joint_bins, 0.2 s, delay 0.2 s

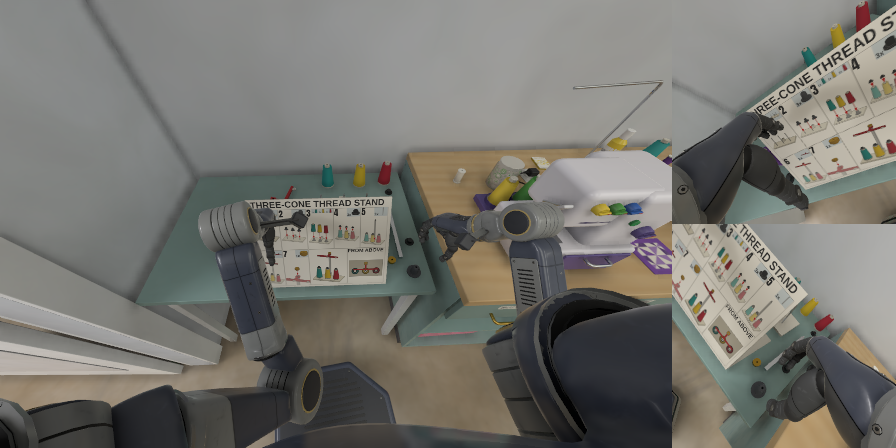R joints 93 36 -67 117 56 -93 -13, 385 -325 210, -6 6 -100, 96 27 -4, 55, tips 15 11 124, 24 81 125, 6 83 125, -10 40 66, -22 39 60. L joints -62 34 50 117 -31 -98 -8, 454 95 242, 0 0 -100, -100 0 0, 96, tips 15 12 123, 21 -106 124, 4 -106 125, -13 -107 122, -28 -104 102. Torso joints 614. Base. Camera 107 -14 719, 61 -10 -78, -16 -99 0

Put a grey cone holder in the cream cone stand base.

119 132 128 103 144 129 98 120 128 132 127 128 127 127 128 127 127 128 128 128 129 128 127 128 128 128 128 128 128 128 255 128 128 128 128 128 128 128 128 128 128 128 128 128 128 128 128 128 128 128
